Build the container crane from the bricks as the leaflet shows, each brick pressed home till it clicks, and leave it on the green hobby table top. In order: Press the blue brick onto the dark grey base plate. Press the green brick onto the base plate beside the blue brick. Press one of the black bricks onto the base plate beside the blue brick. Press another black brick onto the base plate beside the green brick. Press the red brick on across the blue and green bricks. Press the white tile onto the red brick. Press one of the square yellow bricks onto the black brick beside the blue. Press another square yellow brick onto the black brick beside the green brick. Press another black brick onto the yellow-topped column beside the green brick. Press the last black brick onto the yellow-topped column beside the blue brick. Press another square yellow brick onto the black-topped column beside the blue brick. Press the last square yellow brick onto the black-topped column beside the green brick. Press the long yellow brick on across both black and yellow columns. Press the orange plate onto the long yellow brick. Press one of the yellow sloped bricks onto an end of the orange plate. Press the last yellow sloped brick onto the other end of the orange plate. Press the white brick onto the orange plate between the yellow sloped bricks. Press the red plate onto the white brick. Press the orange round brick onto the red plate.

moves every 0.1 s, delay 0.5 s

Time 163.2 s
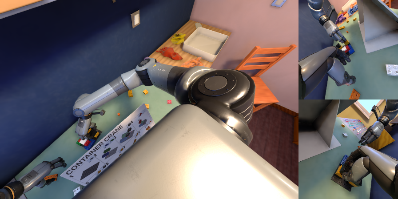C559 R414667293500600503461502408026t517524624i525566625m506566625r486543557e500583332 L386662243500600500461500408050t517487624i527420625m506420624r487460566e402564154

R500505500
R500509500
R501511500
R500512500
R500512500
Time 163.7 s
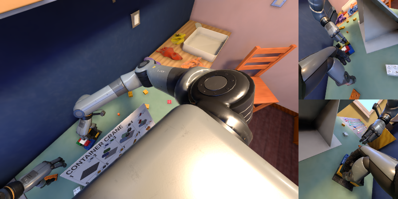C559 R414668293500600503461502408025t517524623i525566625m506566625r486543557e500584331 L386662243500600500461500408050t517487624i527420625m506420624r487460566e402564154

hold
R501505500 L499501501
R500501500m500488496r500500499
R500498500 L499500500
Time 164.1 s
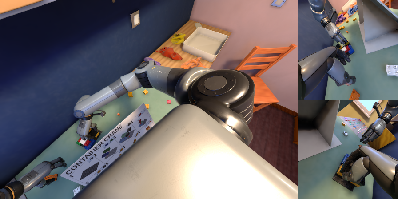C559 R413670294499600503461502408025t517524623i525565625m506565624r486543557e499585330 L386662243499600500461500408050t517487624i527420625m506420624r487460566e402564154

R500496500
R500496500
L501500500
hold
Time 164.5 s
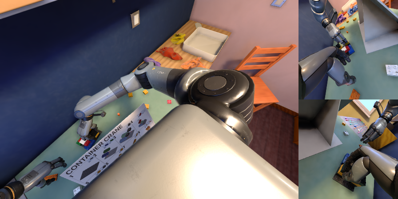C559 R413671293500600503461502408025t516523623i525565625m506565624r486543557e499585330 L386662243500600500461500408050t517487624i527420625m506420624r487460566e402565154

hold
R500501501t503523494i499488497m500490497
R500502501t501508499i500496499m500496499
Rt500499500i500501500m500501500
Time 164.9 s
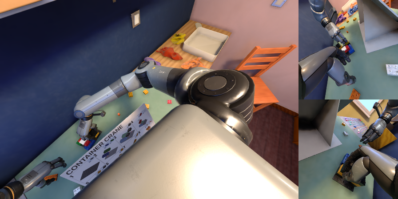C559 R414669293500600502461502408025t516523623i525566625m506566624r486543556e500585331 L386662243500600500461500408050t517487624i527420625m506420624r487460566e402564154

R500498499t500499500
R500492499t500499500i500502500m500502500e498493504
R500486500t500499500i500502500m500502500
R501483501t500496500i501507500m500506500r500499502
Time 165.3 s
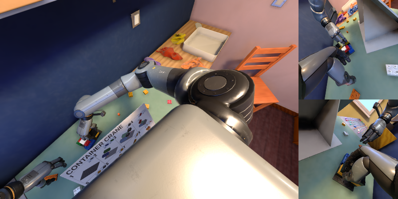C559 R414670294500600503461502408027t516523624i525566625m506566625r486543556e500585330 L386662243500600500461500408050t517487624i527420625m506420624r487460566e402564154

R501484500t501492500i501511500m500511500r500499505
R500489500t501490500i501513500m500513500r500497506
R500496500500500499500t500494500r500498506
Rr500499505
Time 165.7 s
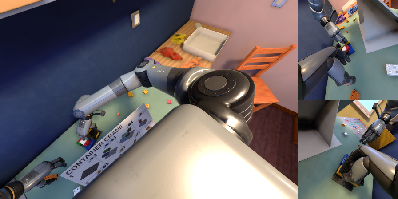C559 R414667293500600503461502408031t516521624i525568625m506568625r486543556e500583332 L386662243500600500461500408050t517487624i527420625m506420624r487460566e402564154

Rr500500504
hold
Re505512496
Re511524491
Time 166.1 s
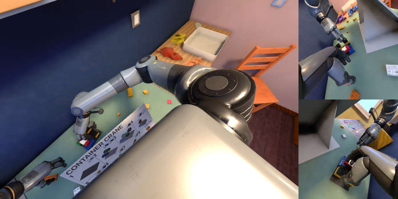C559 R414662294500600503461503408054t517511624i527582625m506581625r487540562e500580334 L386662243500600500461500408050t517487624i527420625m506420624r487460566e402564154

Re512529487
Re511529485
R500500500e510528482
Re507523483
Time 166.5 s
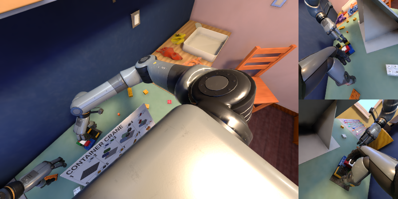C559 R414662293501600503461503408055t517511624i527583625m506583625r487540566e501582333 L386662243500600500461500408050t517487624i527420625m506420624r487460566e402564154

hold
hold
hold
R500490500501503501500
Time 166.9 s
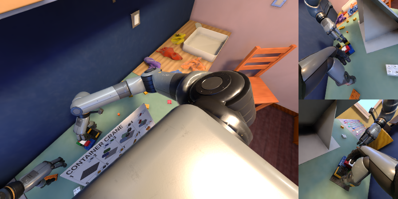C559 R414662293501600503461503408055t517511624i527583625m506583625r487540566e506595327 L386662243500600500461500408050t517487624i527420625m506420624r487460566e402564154

R502480501501507502500
R510473506500510501500
R519470512499513500500
R529470519500515500500
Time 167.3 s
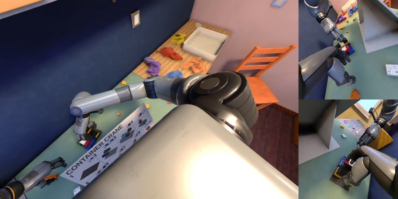C559 R414662293501600503461503408055t517511624i527583625m506583625r487540566e507597324 L386662243500600500461500408050t517487624i527420625m506420624r487460566e402564154

R537474524500515500500
R541476526499515500500
R542479527499515500500
R543482528500515500500
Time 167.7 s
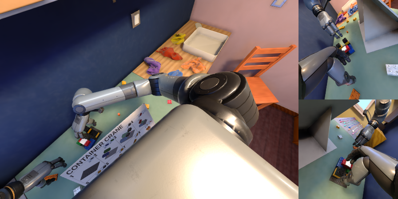C559 R418652296499600503448503415055t517511624i527583625m506583625r487540566e516597330 L386663243500600500461500408050t517487624i527420625m506420624r487460566e403564154

R544486528500515499500
R544492529499515499500
R544498530499515500500
R545505529500515500500
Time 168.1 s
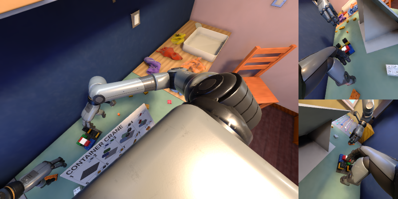C559 R435641307499600503430501429055t517511624i527583625m506583625r487540566e539594335 L386662243500600500461500408050t517487624i527420625m506420624r487460566e402564154

R544510528500515500500
R542515528500515500500
R541520528500515500500e537481482
R540524527500515500500
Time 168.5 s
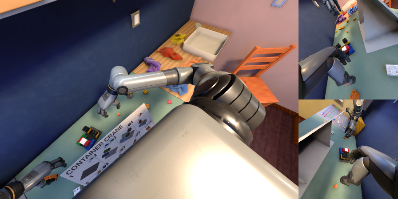C559 R454637319499600503415500447055t517511624i527583625m506583625r487540566e563587335 L386663243500600500461500408050t517487624i527420625m506420624r487460566e402564154

R539527526500515500500
R538529525500515500500
R536530524500515500500
R530532519500516500500
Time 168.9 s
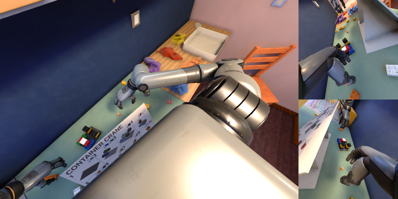C559 R472643331499600503405500467055t517511624i527583625m506583625r487540566e582578328 L386662243500600500461500408050t517487624i527420625m506420624r487460566e402565154

R522532514500515500500
R512529507500512500500
R503525503501509500500
R500520500501506500500
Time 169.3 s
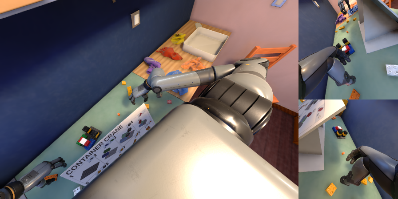C559 R489655342498600502401499489055t517511624i527583625m506583625r487540566e592572321 L386662243500600500461500408050t517487624i527420625m506420624r487460566e402564154

R500515499
R500509500
R500504501
R500502500
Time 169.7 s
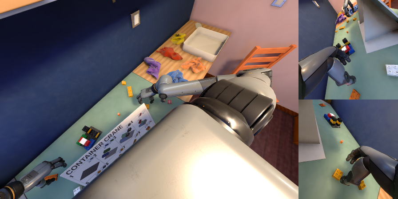C559 R495668346498600502400498508055t516511624i527583625m506583625r487540566e594581313 L386662243500600500461500408050t517487624i527420625m506420624r487460566e402564154

hold
hold
hold
hold
